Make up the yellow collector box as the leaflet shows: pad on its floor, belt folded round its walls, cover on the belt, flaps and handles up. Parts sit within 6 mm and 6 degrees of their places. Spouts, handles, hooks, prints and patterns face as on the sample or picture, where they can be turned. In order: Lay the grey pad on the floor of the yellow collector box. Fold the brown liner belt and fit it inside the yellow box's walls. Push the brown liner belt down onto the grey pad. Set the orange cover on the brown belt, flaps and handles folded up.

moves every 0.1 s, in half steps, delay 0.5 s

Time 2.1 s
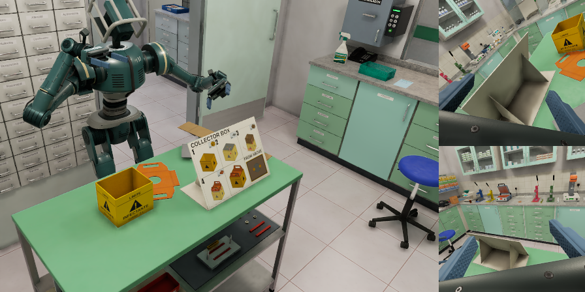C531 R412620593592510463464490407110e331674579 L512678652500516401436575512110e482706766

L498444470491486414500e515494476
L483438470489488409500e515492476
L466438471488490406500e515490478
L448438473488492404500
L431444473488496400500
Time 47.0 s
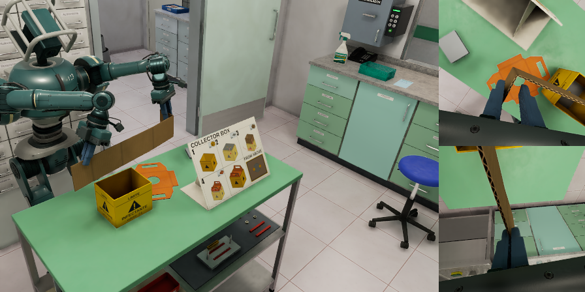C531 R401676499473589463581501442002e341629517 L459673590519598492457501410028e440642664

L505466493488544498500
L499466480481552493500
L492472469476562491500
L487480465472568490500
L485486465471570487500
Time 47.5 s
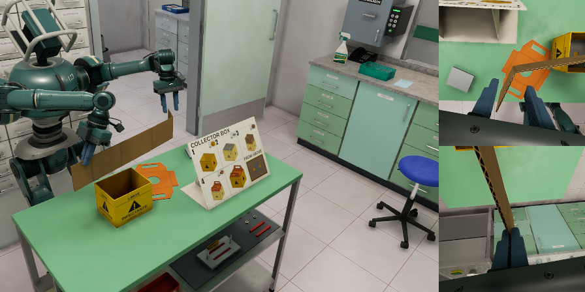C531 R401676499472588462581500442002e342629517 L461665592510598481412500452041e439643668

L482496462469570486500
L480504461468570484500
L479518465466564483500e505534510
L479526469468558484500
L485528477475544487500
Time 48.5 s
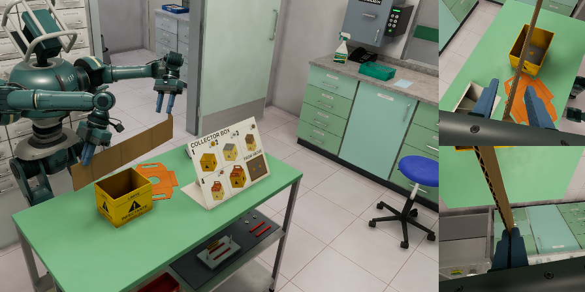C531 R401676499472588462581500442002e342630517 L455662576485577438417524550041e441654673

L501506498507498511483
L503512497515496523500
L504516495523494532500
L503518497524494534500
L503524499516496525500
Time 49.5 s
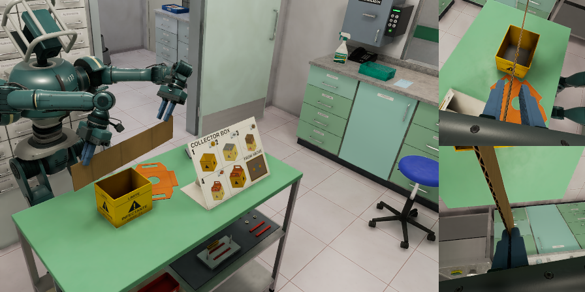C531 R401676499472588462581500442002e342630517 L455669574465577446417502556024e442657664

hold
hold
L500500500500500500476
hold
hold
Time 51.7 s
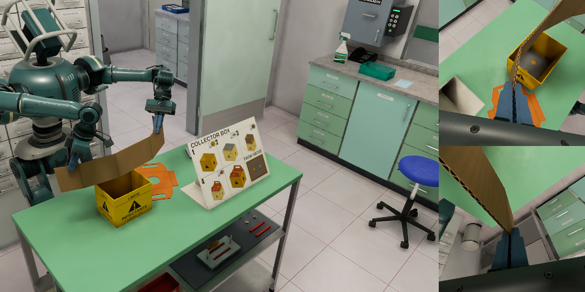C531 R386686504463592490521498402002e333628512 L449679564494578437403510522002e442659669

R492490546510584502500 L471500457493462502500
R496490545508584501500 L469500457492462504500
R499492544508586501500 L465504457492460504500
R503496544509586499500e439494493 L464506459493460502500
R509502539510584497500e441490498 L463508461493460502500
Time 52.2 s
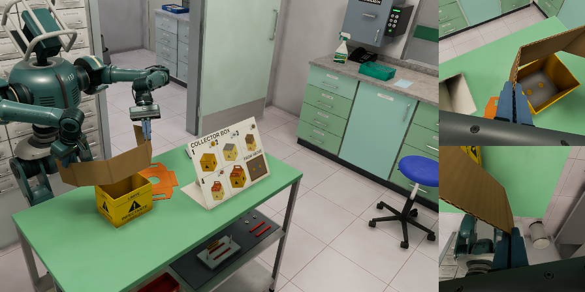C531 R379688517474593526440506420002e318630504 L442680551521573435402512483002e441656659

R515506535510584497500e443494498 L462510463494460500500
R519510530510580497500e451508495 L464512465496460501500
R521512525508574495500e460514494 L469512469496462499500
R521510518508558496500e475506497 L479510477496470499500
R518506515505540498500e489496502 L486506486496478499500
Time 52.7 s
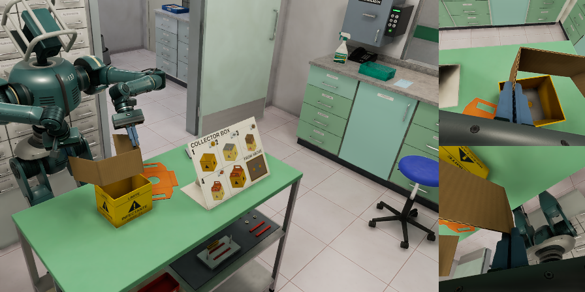C531 R379687527500591543403510477002e306629501 L434680541538570440412507453002e439655645

R510504508502522501500
hold
hold
L501500498
R500500500
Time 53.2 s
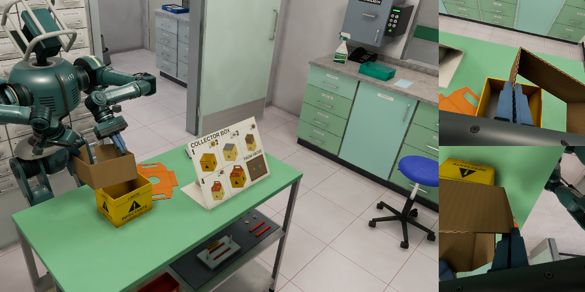C531 R384689535532586539410514542002e294630501 L426684533556568453433504426002e430654624

L500500500
R500500500501502503500 L499500502501498498500
R505504493503514503500e498510495 L499506502500492500500
R511508487504528501500e492516493 L500510500499486502500
R517510483506538502500 L501512503499484502500
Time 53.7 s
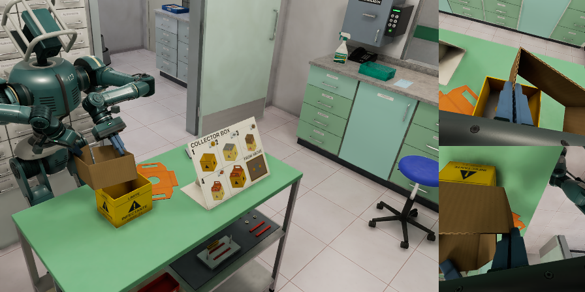C531 R385689535533586539412514545002e294629501 L426684532556568453433504425002e430654624

R523508483506540500500 L503512510499484502500
R532506493504528501500 L505510521
R540504502502514501500 L506510530500496500500
R544504508 L510510536500502500500
R543504509499500502500 L508510537500508500500
R528502506 L504506525
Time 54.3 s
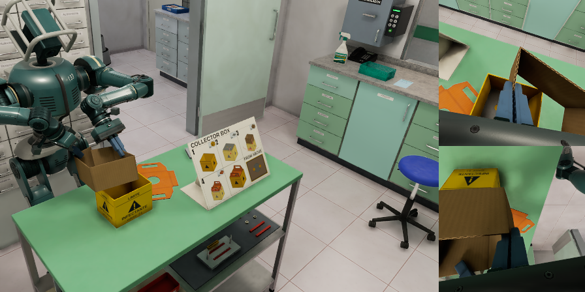C531 R387691533539585535421512560002e293632500 L426686533559569458440503420002e429655622

hold
R501500498500500500500 L498498499501500498500
hold
hold
hold
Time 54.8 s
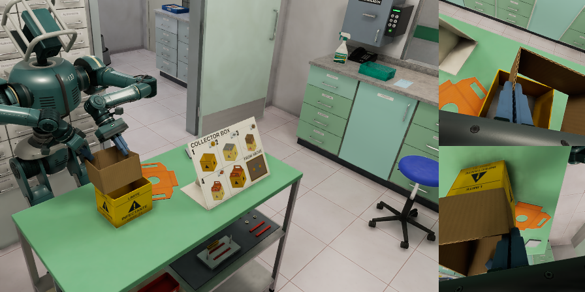C531 R398692533543585531429510570002e303629501 L428689541558570458440502420002e433657629

R504502501 L504502501
R508504503 L508504503
R509506503 L511504506
R509504503 L511504506
R509504503 L511504504
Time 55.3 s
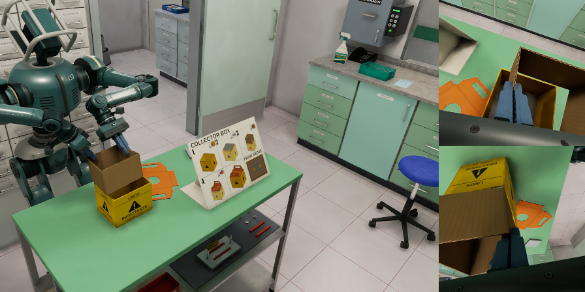C531 R398692533543585531429511569002e303629501 L428689541559569458440502420002e433657629

R509504503 L511504504
R509506503 L511504504
R509506503 L509504503
R509504503 L509504503
R509504503 L509504503
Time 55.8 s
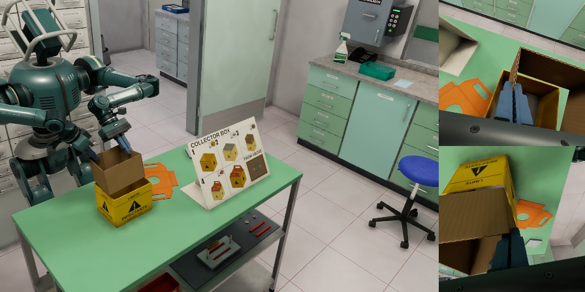C531 R400693534543585531429511569002e305629502 L429689542559569458440502420002e434657630

R511504504 L511504504
R511504504 L511504504
R509504503 L509504503
R506508502 L507506505
R503510499 L504508501
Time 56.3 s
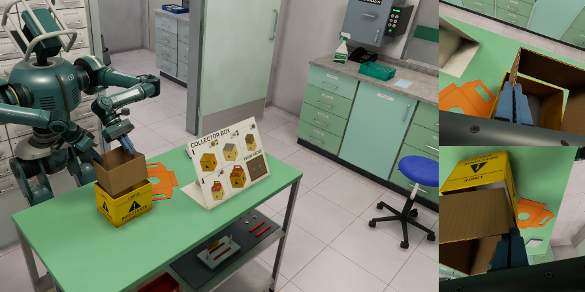C531 R403694535543585531429511569002e308629502 L432691543559569458440502420002e435658632

R501512498 L500510500
R500512500 L498510499
R497510503 L497510503
R494508504 L493506506
R492506505 L493504508
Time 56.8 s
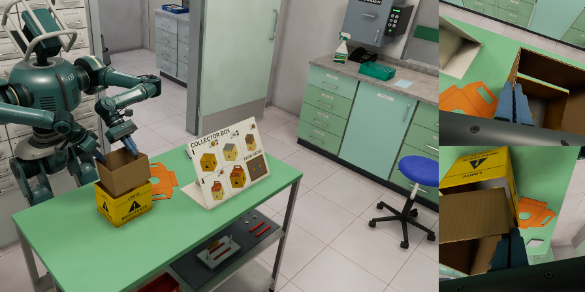C531 R405695536543585531429511569002e311629502 L435692544559570458440502420002e436659634

R494506504 L494506504
R497508503 L499508502
R499512502 L500510500
R499510497 L498508499
R494506493 L493504495
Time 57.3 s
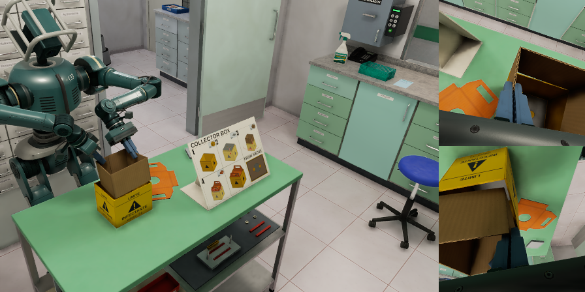C531 R405698536543585531429511569002e311630502 L434695545559569458440502420002e436660635

R492504493 L492504493500500500500
R498506495499500504500 L498508495499500502500
R503508499500500506500 L503510499501500504500
R504508501 L504512501
hold
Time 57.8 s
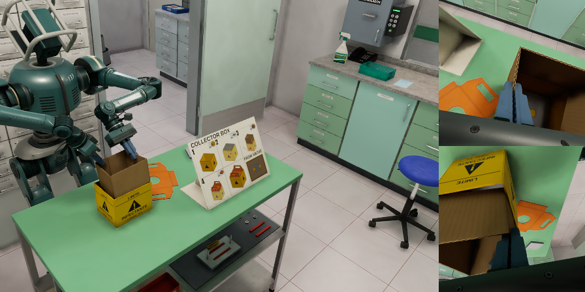C531 R404700537543585531429511569002e311631502 L433697545559569458440502420002e436661634

R500502500499502502500 L499502502500500500500
hold
L500500500
hold
R504504495502500507500 L505508498502500505500
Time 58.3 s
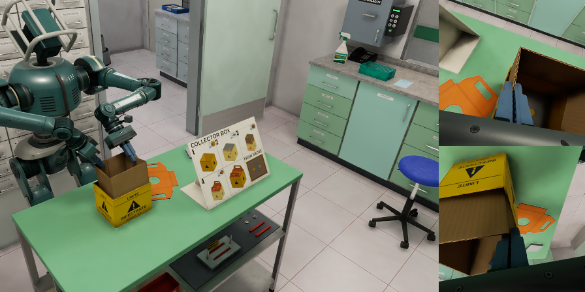C531 R404702536541586531428509569002e312631502 L433699544557571458440501420002e436663634

R508510495504500512500 L511518498505502510500
R513514494505500515500 L515526499506502513500
R510516495506500513500 L513526498507504511500e502502505
R501522492503502510500 L510528502504508508500
R493528491 L507530505501512503500
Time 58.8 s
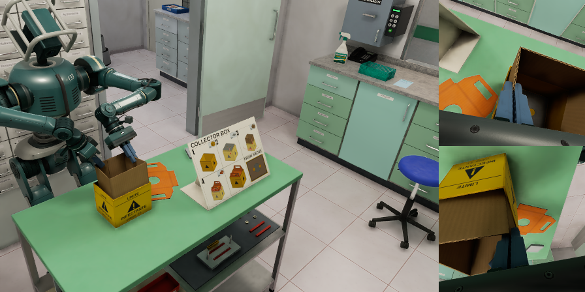C531 R404702536541586531429509570002e312631502 L433699544557571458440501420002e436663634

R491532490499500502500 L506532507500512500500
R490532492 L504532506501512498500
R494520493 L501520503
hold
hold
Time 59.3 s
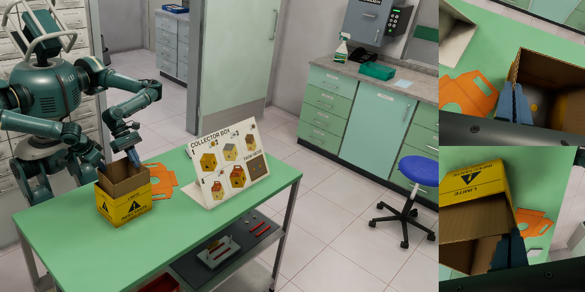C531 R405706534532588535428499570002e317635502 L436706544547578459437498423002e437665637

hold
R500500500500498500512 L502500501500500500512
hold
L500500500
hold
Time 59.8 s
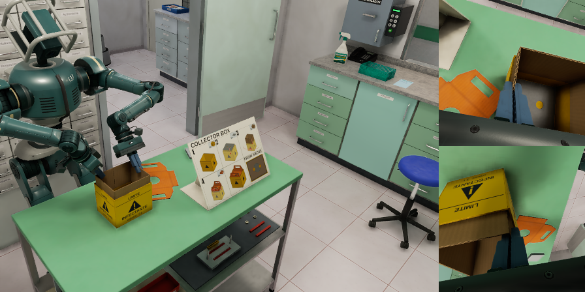C531 R404712533532588535428499569002e317637501 L437712545545578456432498427002e437668640

hold
R500490500e499488502 L500488500
R500480500 L500472500
R499472502 L500464500
R497470503 L501468503
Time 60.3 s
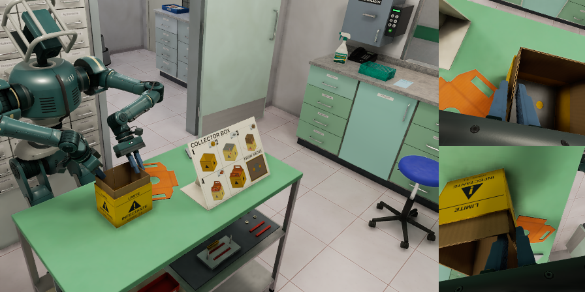C531 R404712533532588535427499569014e317637501 L437712545545578456432498427014e437668640

R494476504 L505476504
R493486506 L508486507
R494498504 L506496507
R497506503 L503506503
R499518502 L502518501
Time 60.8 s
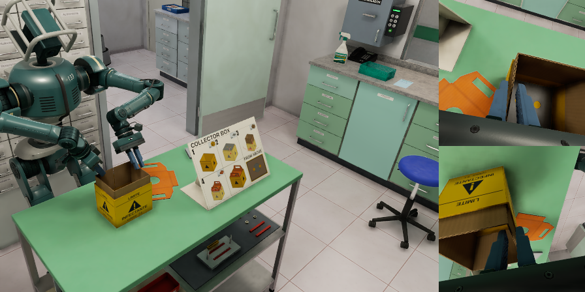C531 R403706533532588535427499569014e316634502 L437705545545578456432498427014e438664640

R500528500 L500528500
R500534500 L500536500
R500536500 L500538500
R500538500 L500538500
R501536498500502500500 L500534500
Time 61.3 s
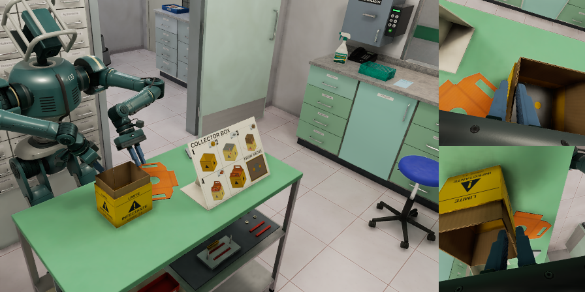C531 R402706534532588535427499569014e315633502 L438704546545578456432498427014e438664641

R500524500 L500522500
hold
hold
hold
R501512498 L500514500
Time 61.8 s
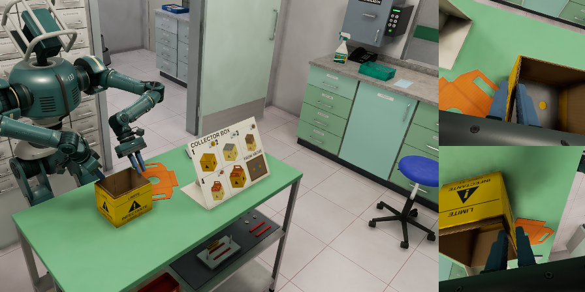C531 R402716534532588535428499569014e317638501 L438715546545578456432498427014e438669641

R501526498 L500526500
R500530500 L500530500
R502522501 L500522500
R500512500 L498514499
L500504500
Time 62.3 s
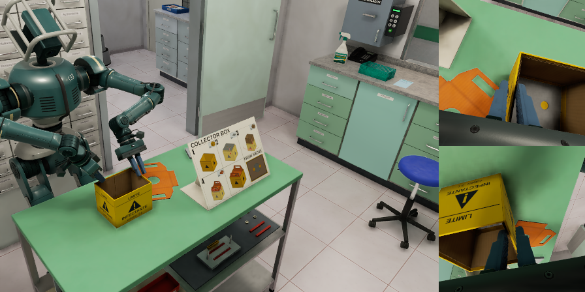C531 R402718534532588535428499569014e318638501 L438716546545578456432498427014e438671641

hold
hold
R503476499 L498478499
R504452495 L495454496
R503442497 L494440493
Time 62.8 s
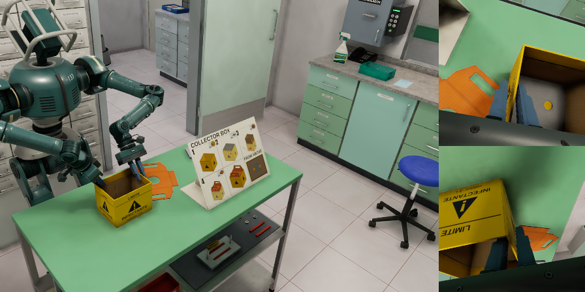C531 R402722534532588535428499569014e319641500 L438721546545578456432498427014e437673641

R503448499 L497448497
R502468501 L499468497
L500490500e501486498
hold
hold
R495492492492488493500 L500494517502494501509
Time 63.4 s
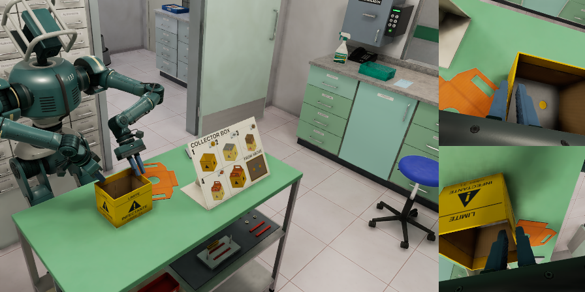C531 R403713533532588535428499569014e317636501 L437712546545578456432498427014e438668640

R488482481483476487500 L500486534503486503500
R477470468475462480500 L498478557504474506500
R470464459468448476500 L499478574504466506500
R465460455463438474500 L496490586507462505500
R462458452458434474500 L497504595507458505500
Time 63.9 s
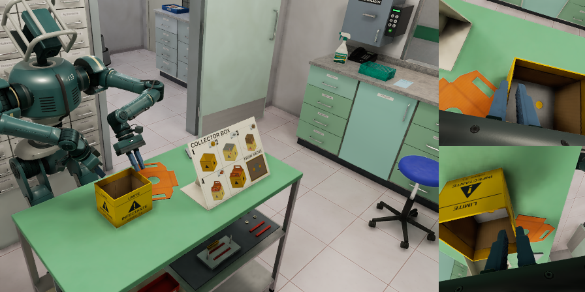C531 R403710533532588535427499569014e316636501 L437709546545578456432498427014e438666641

R461460454456434475500e437498496 L498524597507456505500
R461464456453436477500 L498540599505456504500
R462468458449438477500 L498554597504458501500e505524540
R463472461446442478500 L499564596504458501500e505512540
R464472464445446482500 L500566594501460503500e502512541
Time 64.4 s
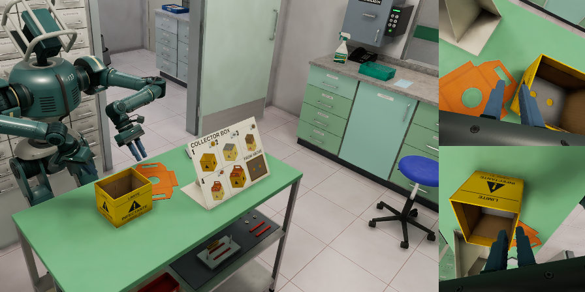C531 R397703525537589527410527534014e305636499 L437705561550581470451499413023e439664646

R466474466442450483500 L498568593499460502500e502510546
R469476469440452484500 L499566591500462500500e501510543
R472476473437456486500 L499558585500464500500e498518542
R474480473440460489500 L499550572498470499500e494524538
R477480477445466493500 L498542557499476497500
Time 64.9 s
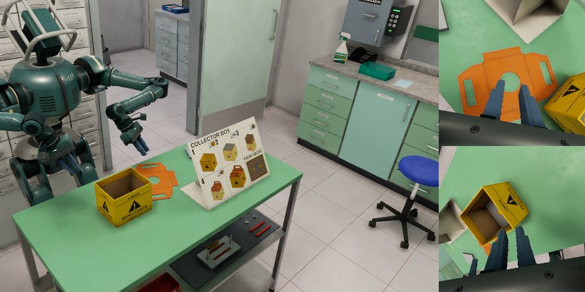C531 R386692512546588508421545458014e285638499 L436718589555584497491502400023e441669659

R481484482456474497500 L500532536501484498500
R485488488468480499500 L500524517500492500500
R494492493485490501500 L500514506
hold
R500500500500500500500
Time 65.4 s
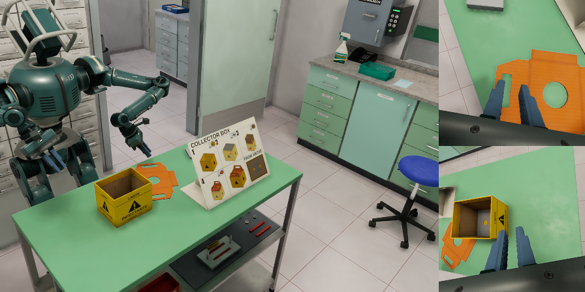C531 R378686505559579484453517413014e271644501 L436734611553584512523500403023e440674670

hold
hold
L499516497
L497532497500498500500
L497538497
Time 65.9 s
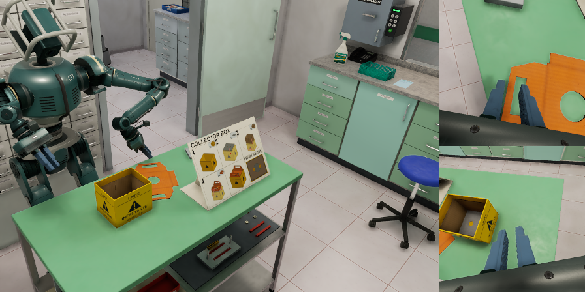C531 R376684502562574476464500407014e268645501 L435738615553584516528500404023e440675671

L497534497
L498530499
L498526499
hold
L500506500
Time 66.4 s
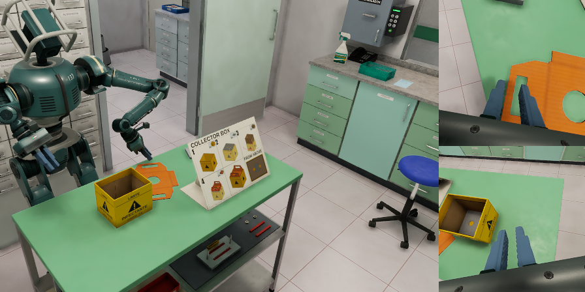C531 R376684502563574476464500407014e268646501 L435742614553584516529500404023e439678670

L500502500
L500502500500500500500
L500502500500500500486
hold
hold
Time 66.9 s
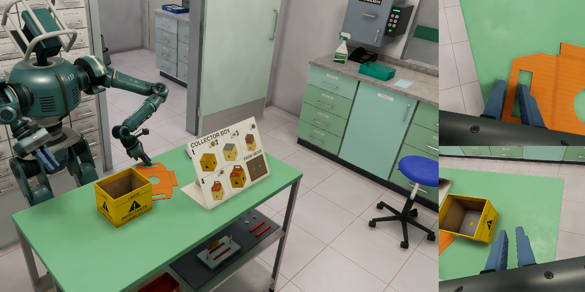C531 R376684502563574476464500407014e268646501 L435748614553583516529500404023e439681669

hold
hold
L499502502500500500497
L499502502500500500497
L499502502502500501497
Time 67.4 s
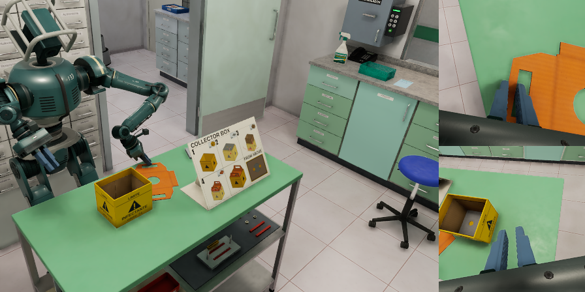C531 R375684502563574476464500407014e268646501 L435748613553583516529500404012e439681669

L499502502502500501497
R502500501497498501515 L501500503500500500505
R506500507491486507500 L503488503
R510498514482472515500 L506470507498498499500
R514496524472456524500 L516452514494496500500e507466534
R518496532466440530500 L523442525489496500500
R522496540465428532500e547454500 L530434528487498502500
R523498542465424532500e549454501 L535434528486502503500
